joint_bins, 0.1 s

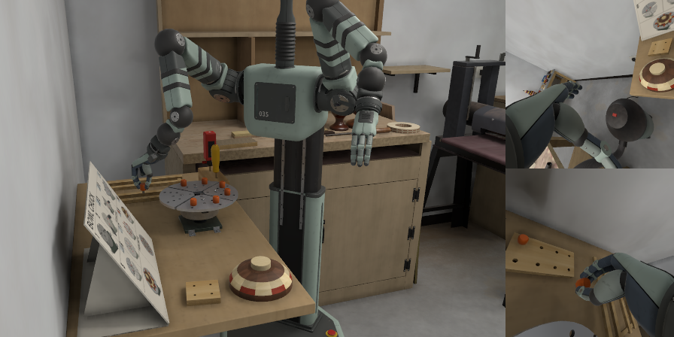R joints 127 11 18 119 58 -5 81, 415 -325 132, 1 -1 -100, 4 -100 1, 12, tips 13 25 104, 21 50 105, 5 51 106, -9 36 47. L joints 159 -13 -51 132 -41 -3 -12, 416 352 318, -1 1 -100, -98 -18 0, 81, tips 13 31 88, 18 -110 90, 4 -111 90, -11 -111 88. Torso joints 820. Base. Camera 1505 608 654, -85 -42 -32, -45 89 1

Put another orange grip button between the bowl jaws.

130 123 138 131 132 113 147 1 128 128 128 128 128 128 128 128 128 128 128 128 128 128 128 128 128 128 128 255 128 128 128 128 128 128 128 128 128 128 128 128 128 128 128 128
